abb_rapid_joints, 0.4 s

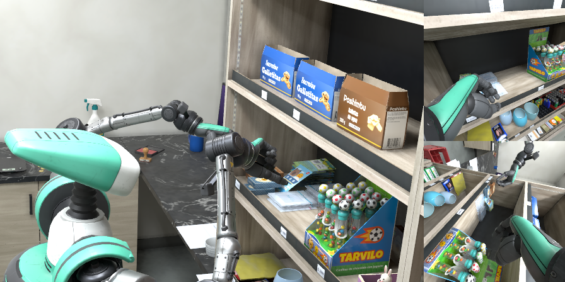R joints 108 56 -46 113 90 -78 -43, 452 -160 210, 86 -10 -50, 12 99 -1, 18, tips 15 24 124, 15 70 125, 6 44 74, -10 40 66, -22 39 60. L joints -8 109 43 112 118 -46 38, 472 196 124, 20 -56 -81, -95 10 -30, 5, tips 15 -37 125, 21 -57 125, 4 -57 125, -13 -57 122, -28 -60 109. Torso joints 295. Base. Camera -201 -1465 745, 33 89 -30, 94 -33 5
T_ROB_R: MoveAbsJ [107.8,56.4,-46.0,112.8,89.5,-77.9,-42.5], vmax, fine, tool0;
T_ROB_R: g_MoveTo 17.7;
T_ROB_R: Set_thumb [14.7,24.1,124.3];
T_ROB_R: Set_index [15.4,69.9,125.1];
T_ROB_R: Set_middle [6.3,43.8,74.2];
T_ROB_R: Set_ring [-9.7,39.9,66.0];
T_ROB_R: Set_little [-21.6,38.7,59.6];
T_ROB_L: MoveAbsJ [-8.2,109.1,43.5,112.3,117.7,-46.2,37.7], vmax, fine, tool0;
T_ROB_L: g_MoveTo 5.2;
T_ROB_L: Set_thumb [14.7,-36.8,124.5];
T_ROB_L: Set_index [21.2,-57.1,125.2];
T_ROB_L: Set_middle [4.1,-56.7,125.1];
T_ROB_L: Set_ring [-12.5,-57.2,121.8];
T_ROB_L: Set_little [-27.8,-59.6,109.4];
Set_torso [294.7];
Set_base [0.0,0.0,0.0];

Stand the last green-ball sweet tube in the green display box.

Stop;
